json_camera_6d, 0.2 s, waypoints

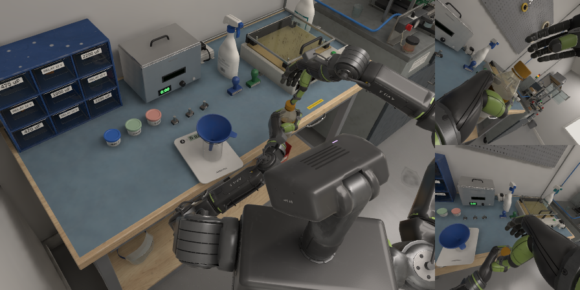R 209 -159 1057, -43 60 67, -13 -78 62, 64, tips 12 6 125, 24 87 125, 3 84 125, -12 84 122, -28 85 109. L 259 -101 1175, 83 -41 38, 55 72 -42, 0, tips 20 -40 118, 20 -50 121, 5 -40 118, -11 -46 119, -27 -60 109. Camera 1004, 5 -65 -76
{"right": {"position": [0.209, -0.159, 1.057], "rotation": [-0.895, -0.180, -0.408, -0.126, -0.776, 0.618], "gripper": 0.064, "thumb": [0.012, 0.006, 0.125], "index": [0.024, 0.087, 0.125], "middle": [0.003, 0.084, 0.125], "ring": [-0.012, 0.084, 0.122], "little": [-0.028, 0.085, 0.109]}, "left": {"position": [0.259, -0.101, 1.175], "rotation": [0.104, -0.556, -0.825, 0.551, 0.723, -0.417], "gripper": 0.000, "thumb": [0.020, -0.040, 0.118], "index": [0.020, -0.050, 0.121], "middle": [0.005, -0.040, 0.118], "ring": [-0.011, -0.046, 0.119], "little": [-0.027, -0.060, 0.109]}}

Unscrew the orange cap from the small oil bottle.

{"right": {"position": [0.205, -0.160, 1.052], "rotation": [-0.811, -0.282, -0.513, -0.122, -0.776, 0.619], "gripper": 0.063, "thumb": [0.014, 0.007, 0.125], "index": [0.022, 0.086, 0.125], "middle": [0.003, 0.085, 0.125], "ring": [-0.013, 0.085, 0.122], "little": [-0.028, 0.087, 0.109]}, "left": {"position": [0.259, -0.101, 1.174], "rotation": [0.105, -0.556, -0.824, 0.551, 0.723, -0.417], "gripper": 0.000, "thumb": [0.023, -0.076, 0.096], "index": [0.019, -0.031, 0.111], "middle": [0.005, -0.041, 0.117], "ring": [-0.011, -0.046, 0.119], "little": [-0.026, -0.059, 0.109]}}
